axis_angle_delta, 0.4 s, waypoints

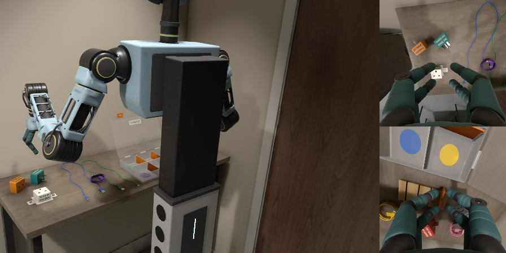R 384 -318 835, 0 2 -100, 92 38 1, 13, tips 19 -14 131, 19 15 131, -19 14 131, -19 -14 131. L 375 344 934, 0 0 -100, 0 -100 0, 26, tips 19 21 131, 19 -21 131, -19 -21 131, -19 21 131. Base. Camera -855 647 1465, 72 -61 -33, -62 -78 8

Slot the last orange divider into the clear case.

right position: 0.4 -3.0 -0.2; rotation: -0.07 0.01 -1.00 16.7; gripper: 1.3; thumb: 0.0 0.0 0.0; index: 0.0 0.1 0.0; middle: 0.0 0.0 0.0; ring: 0.0 0.0 0.0
left position: 0.0 0.0 0.0; gripper: 2.6; thumb: 0.0 0.0 0.0; index: 0.0 0.0 0.0; middle: 0.0 0.0 0.0; ring: 0.0 0.0 0.0
